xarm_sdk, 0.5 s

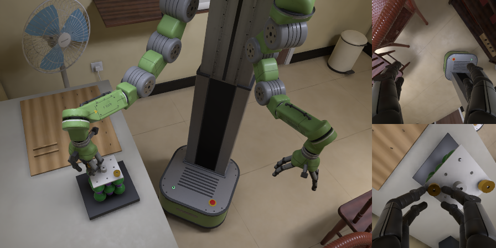R 614 -312 980, 0 0 -100, -3 100 0, 30, tips 18 -23 147, 18 23 147, -18 22 147, -18 -22 147. L 334 411 987, 0 0 -100, 0 -100 0, 126, tips 18 74 147, 18 -74 147, -18 -74 147, -18 74 147. Base. Camera 1144 196 1993, -65 -19 -74, -37 93 8
right.set_servo_cartesian([613.7, -312.1, 980.1, 179.8, 0.0, -178.4])
right.set_gripper_position(201)
right.move_thumb(17.9, -23.1, 146.9)
right.move_index(18.4, 22.7, 146.7)
right.move_middle(-18.4, 21.9, 146.5)
right.move_ring(-18.4, -22.4, 146.6)
left.set_servo_cartesian([333.9, 410.8, 987.1, -179.9, 0.1, -0.1])
left.set_gripper_position(850)
left.move_thumb(18.4, 74.0, 146.6)
left.move_index(18.4, -74.1, 146.5)
left.move_middle(-18.4, -74.1, 146.5)
left.move_ring(-18.4, 74.1, 146.5)
base.move(0.0, 0.0, 0.0)

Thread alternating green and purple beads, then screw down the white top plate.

right.set_servo_cartesian([610.7, -302.4, 980.1, 179.9, 0.0, -146.7])
right.set_gripper_position(126)
right.move_thumb(18.9, -17.1, 146.9)
right.move_index(18.4, 17.7, 146.7)
right.move_middle(-18.4, 17.0, 146.5)
right.move_ring(-18.4, -17.4, 146.6)
left.set_servo_cartesian([333.9, 410.9, 987.0, -180.0, 0.1, -0.1])
base.move(0.0, 0.2, 0.0)
